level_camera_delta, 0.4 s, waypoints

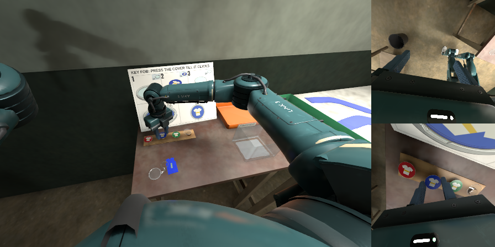R -109 428 390, 0 100 1, 70 0 72, 39. L -539 167 65, 0 100 0, 94 0 34, 110. Base. Head -20 43. Camera 469, 0 68 73, 100 0 0

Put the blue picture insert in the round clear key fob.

R501487461500545500498 L500500500 B500500500
